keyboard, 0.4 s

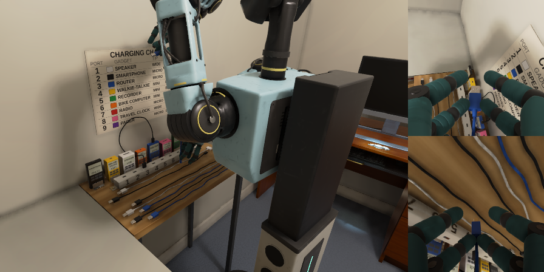R -50 507 887, -40 91 -7, 17 0 -98, 27, tips 19 -22 131, 19 22 131, -19 9 131, -19 -8 131. L -143 82 838, -70 65 -27, -55 -26 80, 17, tips 19 16 131, 19 -17 131, -19 -15 131, -19 12 130. Base. Camera 579, 2 42 91, 100 -5 0

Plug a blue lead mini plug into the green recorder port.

R> d18 r27 w18 e10 l1 L> d1 f19 s1 i11 q11 l2
